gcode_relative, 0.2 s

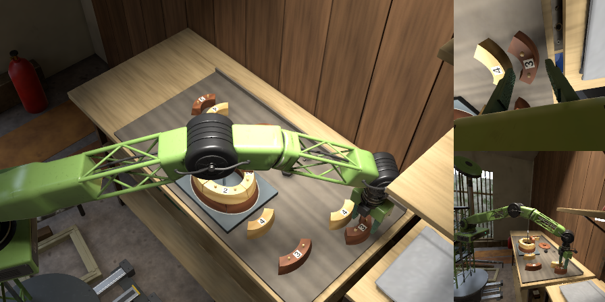R 1129 -242 77, 0 0 -100, 44 -90 0, 58. Base. Camera 547 -904 1372, 16 62 -77, 96 -27 -2

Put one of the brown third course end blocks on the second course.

G91 G1 X0.1 Y-0.7 Z-12.0
